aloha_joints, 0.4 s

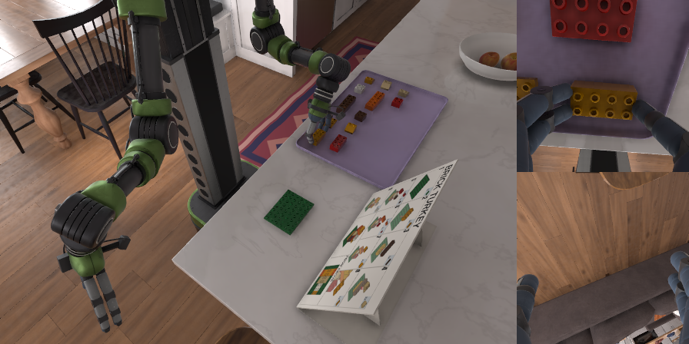R joints 55 29 88 -32 -115 -54, 386 -744 183, 27 -40 -88, 94 -6 32, 126, tips 0 -75 146, 12 74 147, -12 74 147. L joints -15 -5 108 38 -90 111, 419 60 30, 0 0 -100, 2 -100 0, 57, tips 0 37 145, 12 -37 147, -12 -37 147. Torso joints 764. Base. Camera 827 -681 872, -43 45 -78, 78 63 -7
[-0.260, -0.086, 1.883, 0.665, -1.570, 1.930, 0.46, 0.000, 0.037, 0.145, 0.012, -0.037, 0.147, -0.012, -0.037, 0.147, 0.954, 0.506, 1.539, -0.552, -1.999, -0.936, 1.00, 0.000, -0.075, 0.146, 0.012, 0.074, 0.147, -0.012, 0.074, 0.147, 0.764, 0.000, 0.000, 0.000]

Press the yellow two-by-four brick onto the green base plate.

[-0.280, -0.066, 1.923, 0.661, -1.605, 1.982, 0.34, 0.000, 0.007, 0.135, 0.012, -0.012, 0.141, -0.012, -0.012, 0.141, 0.954, 0.506, 1.538, -0.552, -1.999, -0.936, 1.00, 0.000, -0.075, 0.146, 0.012, 0.074, 0.147, -0.012, 0.074, 0.147, 0.764, 0.000, 0.000, 0.000]
